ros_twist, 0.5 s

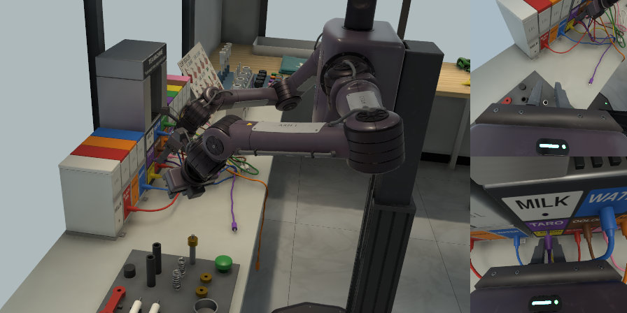R 609 -124 879, 57 -1 -82, 0 -100 1, 14. L 442 301 1014, 43 -52 -74, -76 -64 1, 24. Base. Camera 181 1315 1620, 11 -89 -44, -99 -15 5

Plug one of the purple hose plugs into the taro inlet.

right_twist: {linear: {x: 0.013, y: 0.000, z: 0.000}, angular: {x: 0.00, y: 0.00, z: 0.00}}
right_gripper: {position: 0.000}
left_twist: {linear: {x: 0.000, y: 0.000, z: 0.000}, angular: {x: 0.00, y: 0.00, z: 0.00}}
left_gripper: {position: 0.024}
cmd_vel: {linear: {x: 0.000, y: 0.000}, angular: {z: 0.000}}
